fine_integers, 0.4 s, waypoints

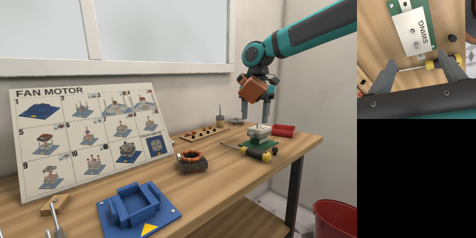R 507 87 115, 0 1 -100, -99 -13 0, 73. Camera 72 581 262, 90 -38 -22, -40 -91 -5
50696,8698,11477,-23550,20641,95,7251

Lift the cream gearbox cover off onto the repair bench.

50978,5155,7590,-24124,20088,13,7251
